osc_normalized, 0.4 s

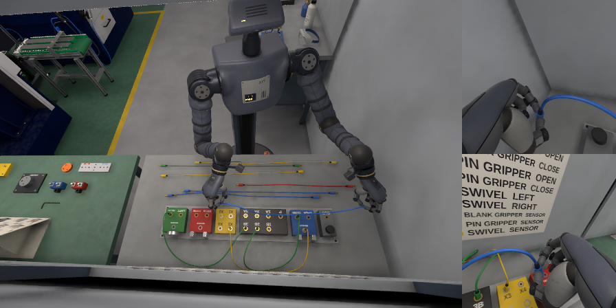R 509 -268 222, 45 6 -89, 52 -83 21, 2, tips 18 34 106, 20 57 108, 7 45 62, -10 43 55, -22 42 51. L 664 268 222, 29 -18 -94, -86 -48 -17, 2, tips 18 -34 106, 19 -57 108, 6 -45 63, -10 -42 56, -22 -42 51. Base. Camera 760 -217 1053, -49 5 -87, 24 97 -8

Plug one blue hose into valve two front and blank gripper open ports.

[0.231, 0.104, 0.100, 0.298, -0.239, -0.228, 1.00, 0.000, 0.000, 0.000, 0.000, 0.000, 0.000, 0.000, 0.000, 0.000, 0.000, 0.000, 0.000, 0.000, 0.000, 0.000, 0.127, -0.225, 0.098, -0.367, -0.092, 0.186, 1.00, 0.000, 0.000, 0.000, 0.000, 0.000, 0.000, 0.000, 0.000, 0.000, 0.000, 0.000, 0.000, 0.000, 0.000, 0.000, 0.000, 0.000, 0.000]
